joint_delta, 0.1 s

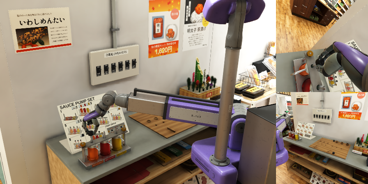R joints -57 95 165 1 -58 -2, 451 641 190, 0 0 -100, 53 85 1, 21, tips 14 29 122, 23 65 122, 4 65 123, -8 28 65, -17 31 57. Torso joints 630. Base. Camera -859 899 925, 86 -35 -36, -38 -92 0

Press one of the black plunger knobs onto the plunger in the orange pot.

R501500499501500499485t503531486i499484495m501483493r500500499l500500501 B500500500
